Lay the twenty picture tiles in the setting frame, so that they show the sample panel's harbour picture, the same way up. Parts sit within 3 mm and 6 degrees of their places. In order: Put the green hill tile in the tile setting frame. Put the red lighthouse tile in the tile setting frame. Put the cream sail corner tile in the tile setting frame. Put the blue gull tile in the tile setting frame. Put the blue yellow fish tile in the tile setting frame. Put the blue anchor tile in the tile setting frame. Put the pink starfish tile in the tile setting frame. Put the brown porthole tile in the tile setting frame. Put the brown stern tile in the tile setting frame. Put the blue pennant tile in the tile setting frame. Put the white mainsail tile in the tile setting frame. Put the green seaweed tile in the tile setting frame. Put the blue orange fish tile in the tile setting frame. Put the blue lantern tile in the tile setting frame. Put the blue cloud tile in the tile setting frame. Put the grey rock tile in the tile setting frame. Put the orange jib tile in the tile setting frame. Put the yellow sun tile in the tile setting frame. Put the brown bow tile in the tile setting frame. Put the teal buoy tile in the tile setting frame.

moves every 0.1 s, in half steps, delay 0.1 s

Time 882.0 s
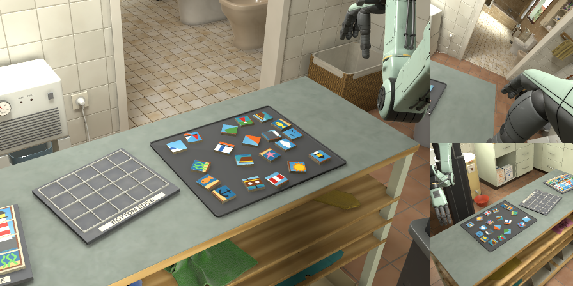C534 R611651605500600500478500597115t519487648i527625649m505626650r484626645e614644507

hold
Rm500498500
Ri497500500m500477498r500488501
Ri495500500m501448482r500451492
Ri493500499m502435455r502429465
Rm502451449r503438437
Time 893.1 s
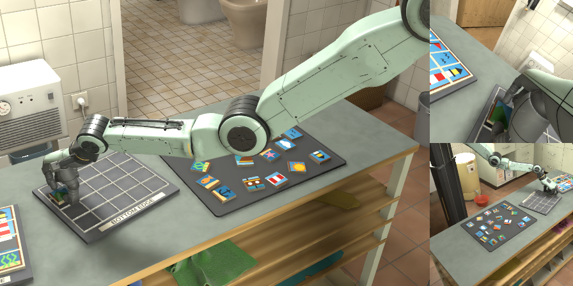C534 R410714497492599491430501572025t522525629i522586631m508554576r486551567e520636463

R501510501
R501520501500498500500
R500520503
R500512503
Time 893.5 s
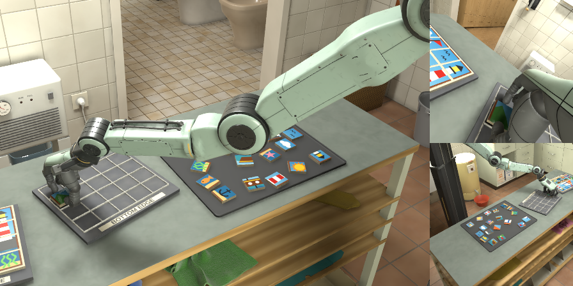C534 R410717497492599491430501571025t522525629i522586631m508554576r486551567e519635463

R500506500
hold
hold
hold
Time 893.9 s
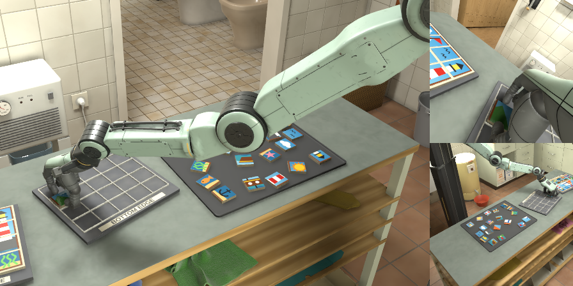C534 R410718497492599491430500571025t522525629i522586631m508554576r486551567e518634463

R500498500t500507498i501493498
Rt500502499i500498499
Rt500499500i500501500
R501498501
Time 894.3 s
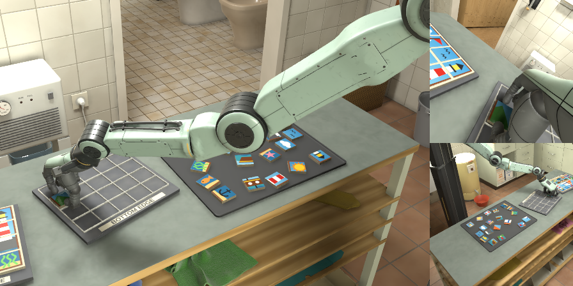C534 R410718497492599491430500571026t522525629i522586631m508554576r486551567e518634463

R500490500t500498500i500501500
R503482500500502500500t500497500i500503500m500499502r500499502
R515476502500508500500m500499506r500498506
R532474506501516499500m500500507
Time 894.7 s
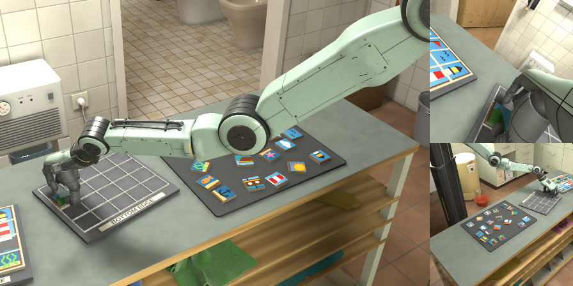C534 R410715498491599491431500572029t522523629i522588631m508553577r486551568e519636463

R553478511501524499500m500500507r500499507
R573484514501530499500m500500507r500499506
R588492516500532497500m500499506r500499506
R598496518500532497500
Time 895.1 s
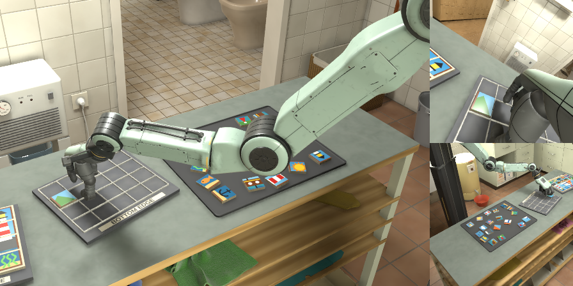C534 R424710500490599494446500584030t522522629i522589631m508553586r486549577e531645460

R604500521500534497500m500500502
R605500523500534497500
R605500523500534497500
R604502521500534497500
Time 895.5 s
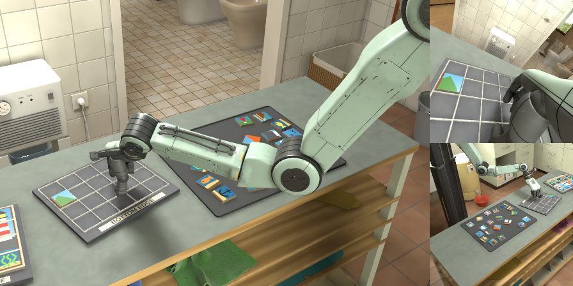C534 R446710505490599496469501595030t522522629i522589631m508553589r486548579e547655456

R602502523502532496500
R604502521502532496500
R604502521500534497500
R604502521500534497500
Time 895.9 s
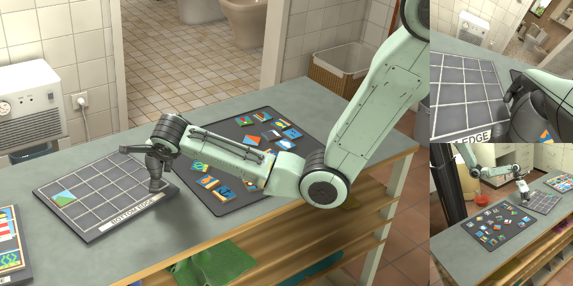C534 R469710509490599499493500600030t522522629i522589631m508553589r486548579e561661453

R604502521500534497500
R602502523500534494500
R602502523500534494500
R604502521500532497500
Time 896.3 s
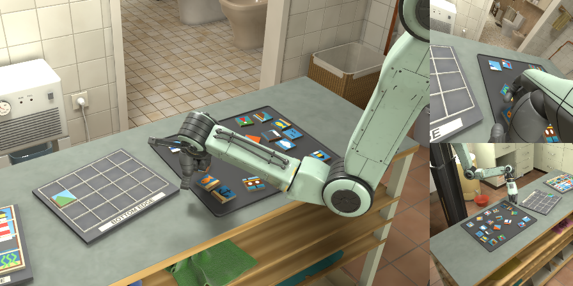C534 R492710514491600501519501598030t522522629i522589631m508553589r486548579e573664451

R605502523500532497500
R605502523500534497500
R602500523500534497500
R602502523499534496500
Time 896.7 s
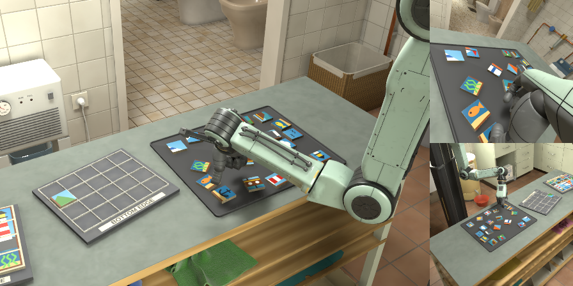C534 R516710519492600503543501590030t522522629i522589631m508553589r486548579e584665447

R604506521499534496500
R602508523500534497500
R594512519500534497500
R579516517502532496500
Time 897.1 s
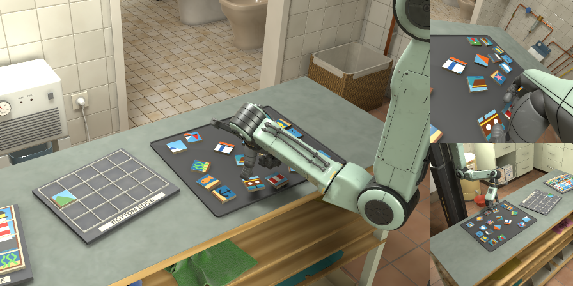C534 R538711523494600503564501577030t522522629i522589631m508553589r486548579e591665443

R559518514502528496500
R539518510500520497500
R521512505500512497500
hold
